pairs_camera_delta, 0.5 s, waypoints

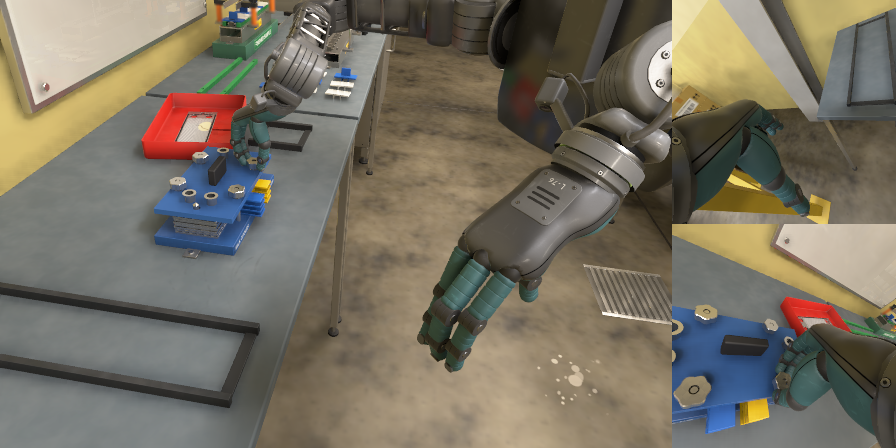R -157 -119 956, -6 84 55, -73 -41 54, 22, tips 13 27 124, 24 63 125, 8 65 125, -10 42 56. L 128 77 442, -5 83 56, 85 -26 47, 96, tips 15 12 123, 21 -106 124, 4 -106 125, -12 -107 122. Base. Camera 533, 5 -83 -56

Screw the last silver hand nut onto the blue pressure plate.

R: position x=+3 y=+1 z=+4 rotation rx=+1.4 ry=-10.0 rz=-8.0 grip=+10 thumb thumb_x=+1 thumb_y=-5 thumb_z=+0 index index_x=+1 index_y=+7 index_z=+0 middle middle_x=-2 middle_y=+4 middle_z=+0 ring ring_x=+0 ring_y=-1 ring_z=+1 | L: position x=+1 y=+0 z=+1 rotation rx=+0.1 ry=+0.0 rz=+0.0 | base forward=+0 left=+0 turn_left=+0.0
